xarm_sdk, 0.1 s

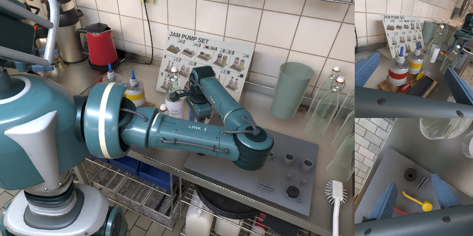R 288 -412 153, 0 6 -100, 92 40 2, 58. L 498 168 273, 24 -97 -10, -97 -24 -1, 110. Base. Camera -400 -401 819, 73 6 -68, 7 -100 0
right.set_servo_cartesian([288.4, -412.5, 152.6, 178.6, -3.4, 113.5])
right.set_gripper_position(448)
left.set_servo_cartesian([498.2, 167.6, 273.2, -173.2, -84.3, -83.1])
left.set_gripper_position(850)
base.move(0.0, 0.0, 0.0)

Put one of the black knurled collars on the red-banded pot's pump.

right.set_servo_cartesian([283.5, -432.2, 106.4, 179.9, -1.0, 125.4])
left.set_servo_cartesian([498.3, 167.5, 273.2, -172.9, -84.3, -83.4])
